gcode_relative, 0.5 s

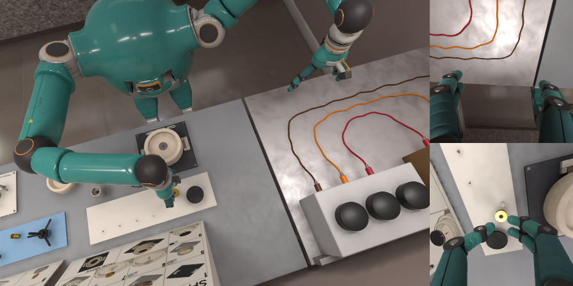R 544 -26 70, 0 0 -100, -99 17 0, 20, tips 0 -19 143, 12 18 145, -12 18 145. L 388 483 207, 0 0 -100, 0 -100 0, 126, tips 0 75 145, 12 -74 147, -12 -74 147. Base. Camera 727 82 840, -35 8 -93, 29 96 -3

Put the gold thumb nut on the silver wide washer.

T1 G91 G1 X1.9 Y0.0 Z-21.1 A0.2 B0.0 C-0.2 S32.2
T1 M100 (thumb) 0.0 -6.4 2.3
T1 M100 (index) 0.0 5.6 1.8
T1 M100 (middle) 0.0 5.7 1.6
